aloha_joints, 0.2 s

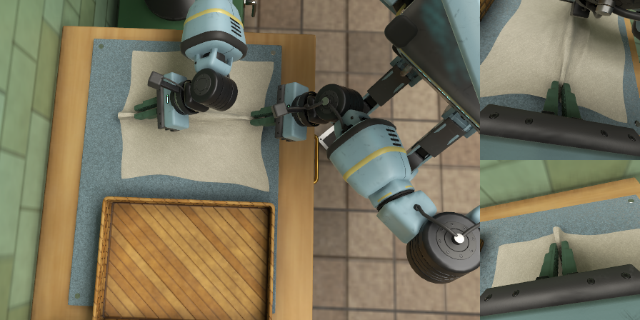R joints 88 62 -65 113 -157 90 85, 586 -430 27, 62 -51 -59, -64 -77 0, 8. L joints 126 -13 -103 100 48 -59 -96, 408 -246 27, 48 -52 -70, -73 -69 1, 8. Torso joints 393. Camera 605 -86 985, -11 -12 -99, -73 68 0
[2.207, -0.220, -1.806, 1.738, 0.845, -1.037, -1.676, 0.07, 1.530, 1.077, -1.128, 1.981, -2.746, 1.577, 1.491, 0.07, 0.393]

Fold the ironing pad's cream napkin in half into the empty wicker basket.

[2.268, -0.204, -1.742, 1.746, 0.936, -1.055, -1.725, 0.07, 1.584, 1.077, -1.086, 1.994, -2.688, 1.632, 1.434, 0.08, 0.393]
